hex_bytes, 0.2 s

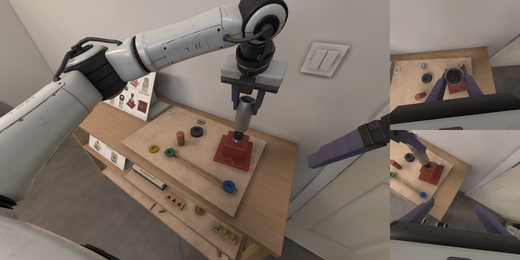R 292 223 157, 7 92 38, 98 0 -18, 128. L 157 244 389, 22 89 40, 88 0 -48, 49. Base. Head 21 41. Camera 464, 0 65 76, 100 0 0

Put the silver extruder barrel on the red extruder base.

8008008008008008000007EA80282E800800800B2E800800800800800
